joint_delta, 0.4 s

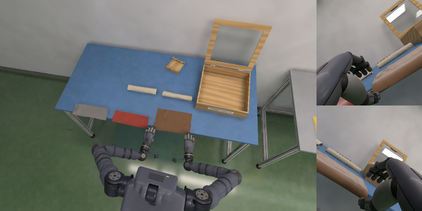R joints 49 43 -106 108 -55 -77 119, 520 -125 876, 80 12 -59, 59 7 80, 50, tips 15 14 124, 21 79 125, 4 79 125, -13 80 122, -28 82 109. L joints 49 43 -106 108 -56 -76 119, 522 126 879, 80 -12 -59, -59 7 -81, 50, tips 15 -14 124, 21 -79 125, 4 -79 125, -12 -80 122, -27 -81 110. Torso joints 734. Base. Camera 4 -65 2341, 45 12 -88, 20 -98 -4

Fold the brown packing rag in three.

R461456483399407458564499t500499500r500500500l500500500 L461458484401407462564499t500500500i500501501r500500500l500500500 B500500500
